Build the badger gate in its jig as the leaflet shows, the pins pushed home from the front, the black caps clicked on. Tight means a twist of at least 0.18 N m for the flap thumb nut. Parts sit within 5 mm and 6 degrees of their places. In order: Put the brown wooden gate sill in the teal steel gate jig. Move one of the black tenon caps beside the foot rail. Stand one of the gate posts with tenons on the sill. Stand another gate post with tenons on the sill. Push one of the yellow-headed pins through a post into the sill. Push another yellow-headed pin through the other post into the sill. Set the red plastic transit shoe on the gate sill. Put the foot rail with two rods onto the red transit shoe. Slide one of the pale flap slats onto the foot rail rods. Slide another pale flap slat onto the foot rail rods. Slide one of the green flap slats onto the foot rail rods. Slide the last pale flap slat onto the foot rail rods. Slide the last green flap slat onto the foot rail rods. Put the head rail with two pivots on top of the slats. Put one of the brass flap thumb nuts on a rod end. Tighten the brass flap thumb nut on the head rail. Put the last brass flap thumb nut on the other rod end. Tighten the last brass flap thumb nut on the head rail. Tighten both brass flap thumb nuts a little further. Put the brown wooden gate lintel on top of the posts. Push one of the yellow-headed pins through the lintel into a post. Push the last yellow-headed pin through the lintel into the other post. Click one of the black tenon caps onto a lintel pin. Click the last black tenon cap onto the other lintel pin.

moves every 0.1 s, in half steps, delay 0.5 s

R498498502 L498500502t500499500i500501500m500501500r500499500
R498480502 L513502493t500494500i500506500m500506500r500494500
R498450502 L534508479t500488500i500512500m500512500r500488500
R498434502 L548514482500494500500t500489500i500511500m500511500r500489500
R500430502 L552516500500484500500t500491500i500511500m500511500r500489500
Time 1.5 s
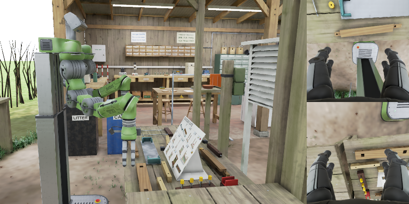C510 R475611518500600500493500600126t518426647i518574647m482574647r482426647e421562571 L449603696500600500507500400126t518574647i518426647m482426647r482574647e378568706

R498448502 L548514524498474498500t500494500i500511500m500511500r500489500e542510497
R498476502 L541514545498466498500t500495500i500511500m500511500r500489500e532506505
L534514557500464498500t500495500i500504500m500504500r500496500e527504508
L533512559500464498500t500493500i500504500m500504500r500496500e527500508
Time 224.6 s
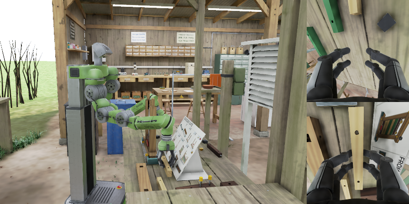C510 R521648584500600500599500514017t519483646i518517646m482517646r482483646e457592627 L524641763540591507409539513037t519527646i518473646m482473646r482528646e430619761

R498490502e500488502 L498492502e502492500
R498480502e500480502 L498482502e502484500
R498472502e500474500 L498474502e502474500
R498466502e500466500 L498468500e502468500
R498458500e500458500 L498460500e502460500
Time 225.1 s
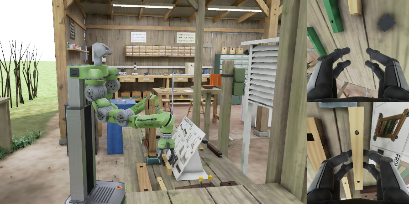C510 R521646583500600500599500514017t519483646i518517646m482517646r482483646e457591627 L524641763540591507409539513037t519527646i518473646m482473646r482528646e430619761

R498450500e502454500 L498452502e504454500
R498444502e502452500 L498446502e504452500
R498442502e502450500 L498444502e506450500
R498446502e502450500 L498448502e504452500
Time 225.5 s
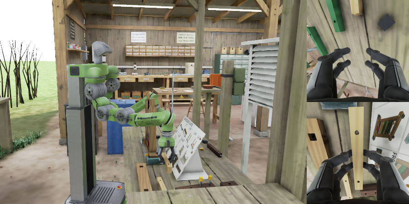C510 R521643584500600500599500514017t519483646i518517646m482517646r482483646e457587627 L524637763540591507409539513037t519527646i518473646m482473646r482528646e430616761

R498452502e500454500 L498456502e502456500
R498456502e500456500 L498458500e502458500
R498456502e500456500 L498458500e502458500
R498454502e500456500 L498456502e502456500
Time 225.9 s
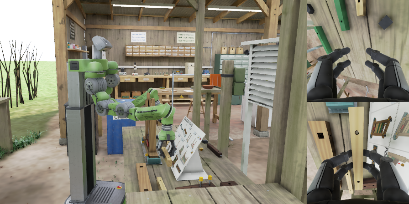C510 R521633583500600500599500514017t519483646i518517646m482517646r482483646e457577627 L524627763540591507409539513037t519527646i518473646m482473646r482528646e430606761

R498452502e500456500 L498454502e502456500
R498456502e500458500 L498458502e502458500
R498456502e500458500 L498456502e502458500
R498456502e500458500 L498458502e502458500
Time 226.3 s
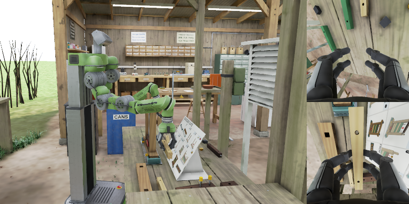C510 R521622583500600500599500514017t519483646i518517646m482517646r482483646e457567627 L524617763540591507409539513037t519527646i518473646m482473646r482528646e431596761

R498454502e500456500 L498458500e502458500
R498454502e500456500 L498456500e502458500
R496456502e500458500 L498458502e502458500
R496456502e500458500 L498458502e502458500
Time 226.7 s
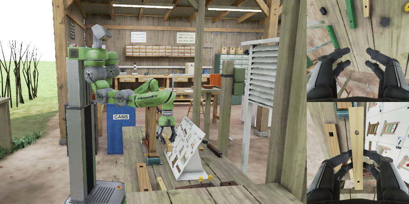C510 R521613583500600500599500514017t519483646i518517646m482517646r482483646e457558627 L524607763540591507409539513037t519527646i518473646m482473646r482528646e431586761

R498456500e502456500 L498458502e502458500
R498456500e502456500 L498456502e504458500
R498456502e502458500 L498458502e502460500
R498458502e502460500 L498460502e502460500
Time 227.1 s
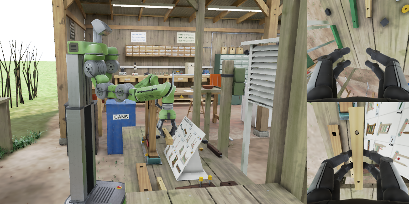C510 R521603584500600500599500514017t519483646i518517646m482517646r482483646e457548627 L524598763540591507409539513037t519527646i518473646m482473646r482528646e431577761

R498456502e502460500 L498458502e502460500
R498458502e500460500 L498460502e502460500
R498456502e500458500 L496460502e502460500
R496458502e500460500 L496460502e502462500
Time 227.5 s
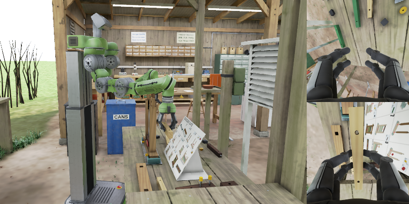C510 R521594583500600500599500514017t519483646i518517646m482517646r482483646e457539627 L524588763540591507409539513037t519527646i518473646m482473646r482528646e431568761

R496460502e500462500 L498462502e502462500
R498462502e502462500 L498464502e502462500
R498464502e502464500 L498466502e502464500
R498472502e500468502 L498474502e500470500
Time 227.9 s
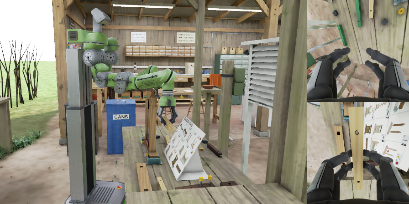C510 R521585583500600500599500514017t519483646i518517646m482517646r482483646e457530627 L524579763540591507409539513037t519527646i518473646m482473646r482528646e431559761

R498480502e500478502 L498484502e500478500
Re500488500 L498490502
hold
hold
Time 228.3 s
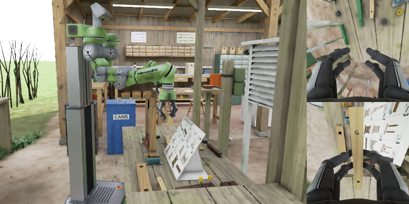C510 R521577583500600500599500514017t519483646i518517646m482517646r482483646e457522627 L524571763540591507409539513037t519527646i518473646m482473646r482528646e430550761

hold
B500501495
B498503484
B496506469
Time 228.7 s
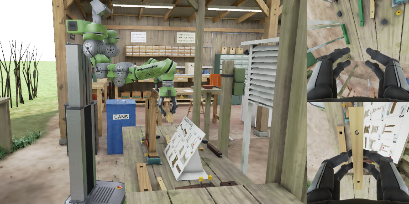C510 R521573583500600500599500514017t519483646i518517646m482517646r482483646e457517627 L524567763540592507409539513037t519527646i518473646m482473646r482528646e430545761

L494498503 B495509456
B494511445
B493512437
B493514431
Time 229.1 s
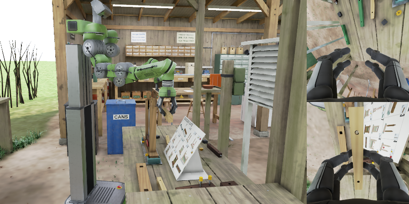C510 R520573582500600500599500513017t519483646i518517646m482517646r482483646e457517627 L524567761540591506409539514037t519527646i518473646m482473646r482528646e430545761

B493515428
B493514429
R500496504 B493513432
B494512439
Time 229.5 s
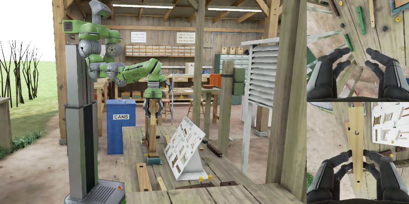C510 R497573569500600500600500499017t519483646i518517646m482517646r482483646e444517623 L527567746540591500412539527037t519527646i518473646m482473646r482528646e434545760

B494510449
B496507462
B497505475
B499502489
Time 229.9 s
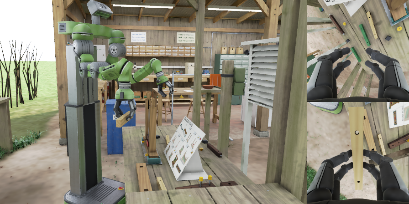C510 R461573556500600501597500477017t519483646i518517646m482517646r482483646e421517619 L529567722539591492420539545037t519527646i518473646m482473646r482528646e440545755

R501498502498500501500
hold
hold
hold
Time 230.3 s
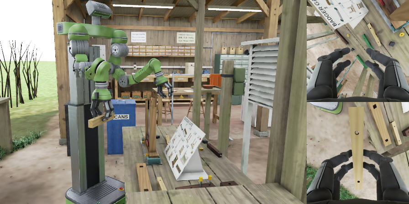C510 R436573552500600501593500464017t519483646i518517646m482517646r482483646e403517621 L527567707538591486427539556037t519527646i518473646m482473646r482528646e444545752

Rr500537479
hold
hold
hold
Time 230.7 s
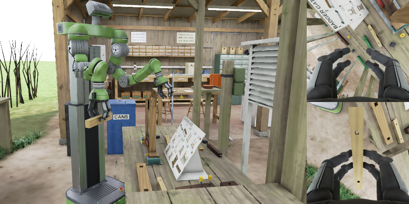C510 R435573551500600500593500463017t519483646i518517646m482517646r482483646e401517621 L527567705538592486428539557037t519527646i518473646m482473646r482528646e445545751

R510496529500496500500
R520494561500492500500
R529490584500490500500
R535488600500488500500
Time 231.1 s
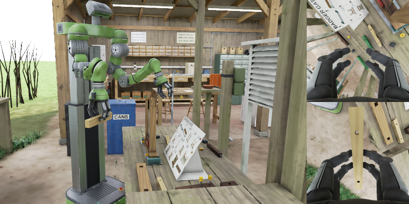C510 R434573552500600500593500463017t519483646i518517646m482517646r482483646e401517621 L526567705538591486428539557037t519527646i518473646m482473646r482528646e445545751

R538490608500488500500
R539492609503486501500
R540492606503486501500
R538492605502486499500e498502560 Le502502499
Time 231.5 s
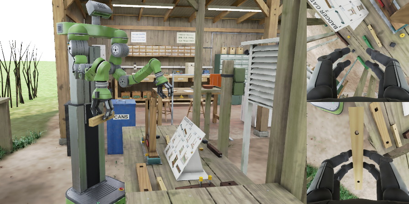C510 R438573559500600500594500466017t519483646i518517646m482517646r482483646e401519626 L527567705538592486428539557037t519527646i518473646m482473646r482528646e445545751

R537492603502486499500
R538490605503486501500
R538492608503488501500
R538492608502488499500
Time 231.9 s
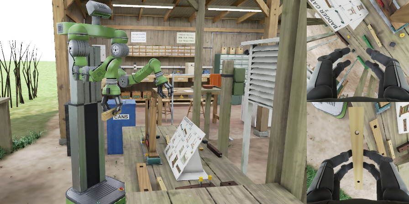C510 R447571582500600500597500476017t519483646i518517646m482517646r482483646e401524641 L527567706538591486428539557037t519527646i518473646m482473646r482528646e445545751

R538492608502486499500
R538490605503486501500
R537490603503486501500
R537492603502486499500
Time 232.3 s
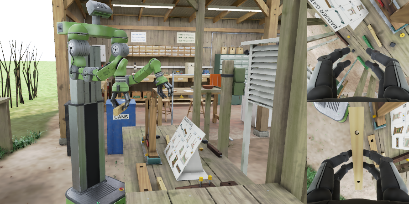C510 R455569604500600500599500486017t519483646i518517646m482517646r482483646e400526654 L527567706538592486428539557037t519527646i518473646m482473646r482528646e445545751

R537492603502488499500
R537492606503488501500
R537490603502486499500
R536492601502486499500
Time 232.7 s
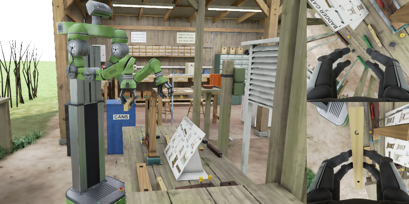C510 R464568627500600500600500496017t519483646i518517646m482517646r482483646e400527663 L527567706538591486428539557037t519527646i518473646m482473646r482528646e445545751

R531492588502488499500
R522494567502492499500
R511496536502496499500
hold
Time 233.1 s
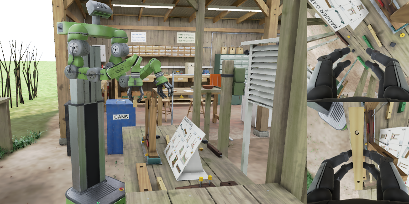C510 R473566649500600501600500506017t519483646i518517646m482517646r482483646e403527670 L527567706538591486428539557037t519527646i518473646m482473646r482528646e445545751

R497498499
hold
hold
hold
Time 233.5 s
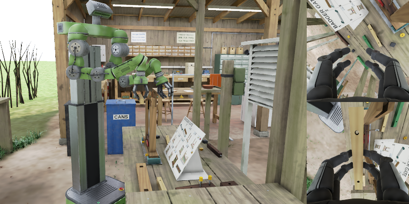C510 R480565667500600501599500514017t519483646i518517646m482517646r482483646e407527675 L527567706538591486428539557037t519527646i518473646m482473646r482528646e445545751

R496498498
hold
hold
hold
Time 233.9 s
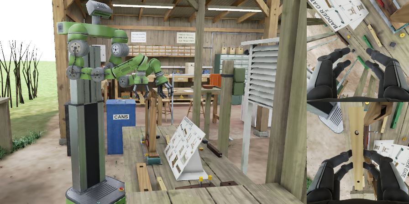C510 R480565667500600501599500514017t519483646i518517646m482517646r482483646e408527676 L527567706538591486428539557037t519527646i518473646m482473646r482528646e445545751

R506500501
R518500502
R532500504e532490500 Le502502499
R542502508e540486499
R545502508e543490499
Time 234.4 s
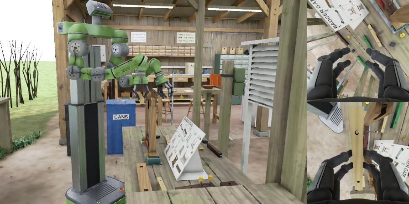C510 R480565667500600501599500514017t519483646i518517646m482517646r482483646e407527675 L527567706538591486428539557037t519527646i518473646m482473646r482528646e445545751

R543502509500498500500e542490500
R535500508
R522498504
R508498502
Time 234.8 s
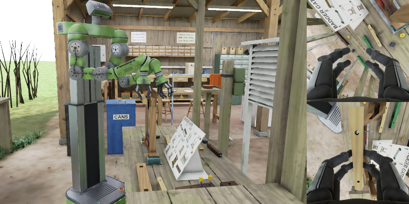C510 R486566667500600501599500514017t519483646i518517646m482517646r482483646e411526675 L527567706538591486428539557037t519527646i518473646m482473646r482528646e445546751

R500498500
hold
hold
R497504499499502498500
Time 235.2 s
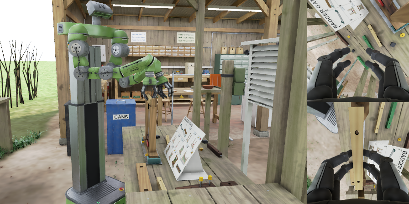C510 R495567668499600501599501514017t519483646i518517646m482517646r482483646e420524675 L527567706538592486428539557037t519527646i518473646m482473646r482528646e445546751

R497512499
R497518499
R497522499500500500500
R496524501
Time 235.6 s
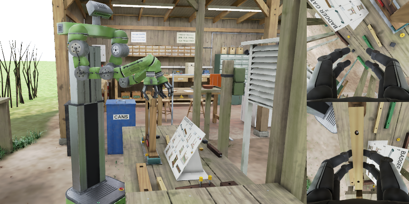C510 R496567669500600501599500515017t519483646i518517646m482517646r482483646e422524675 L527567706538591486428539557037t519527646i518473646m482473646r482528646e445546751

R497522499
R496518501
R497514499
R497512499
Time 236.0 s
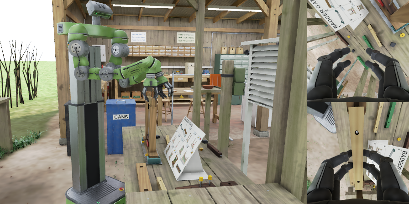C510 R496570669500600501599500514017t519483646i518517646m482517646r482483646e421526675 L527567706538592486428539557037t519527646i518473646m482473646r482528646e445546751

R497508499
R497504499
hold
hold
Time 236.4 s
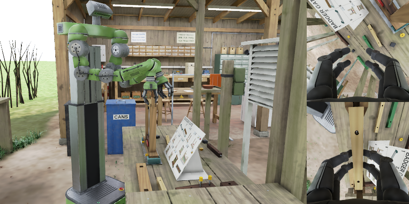C510 R496575669500600501599500514017t519483646i518517646m482517646r482483646e421529675 L527567706538591486428539557037t519527646i518473646m482473646r482528646e445546751

R497500502497500499500
R496506505496500501500
R496514505496500501500
R495518503494500499500
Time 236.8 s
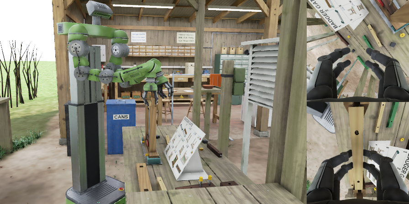C510 R496577668500600501599500514017t519483646i518517646m482517646r482483646e421530675 L527567706538591486428539557037t519527646i518473646m482473646r482528646e445546751

R497520502497500499500
R497518499
R496516498
hold
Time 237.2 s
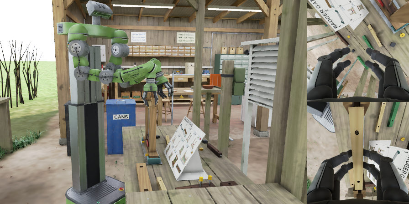C510 R496578669499600499599501514017t519483646i518517646m482517646r482483646e421531676 L527567706538591486428539557037t519527646i518473646m482473646r482528646e445546751

R500498500502500499500
hold
R496496501
hold
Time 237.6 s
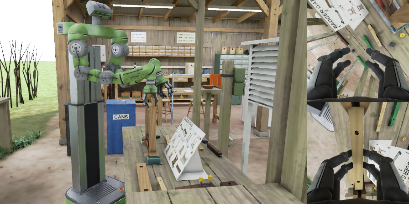C510 R495582669499600497599501513017t519483645i518516646m482517646r482483646e420533676 L527567706538591486428539557037t519527646i518473646m482473646r482528646e445546751

hold
R496512498504500495500t500521490i500469484m500469484r500531485
R497528495506500488500t500517492i500473488m500474488r500526489
R494544495508500477500t500515494i500477490m500477490r500522491
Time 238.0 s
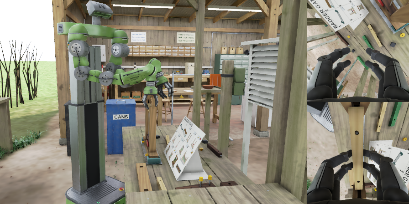C510 R496583669500600498599501514017t519483645i518516646m482517646r482483646e420534676 L527567706538592486428539557037t519527646i518473646m482473646r482528646e445546751

R492552496507500468500t500513494i500480491m500480491r500520492
R491556497505500465500t500512495i500481492m500482492r500518493
R490560500506500467500t500510496i500482492m500483493r500516494
R493568500504500478500t500508497i500482493m500483494r500513496
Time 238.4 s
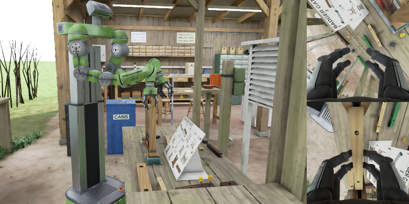C510 R496585669502600500599498514018t519483646i518517646m482517646r482483646e419535676 L527567706538591486428539557037t519527646i518473646m482473646r482528646e445546751

R497578499502500489500t500507498i500482493
R503578501501500497500m500483494r500511497
R503580501t500507498i500483493m500484494
R498578501500500500500
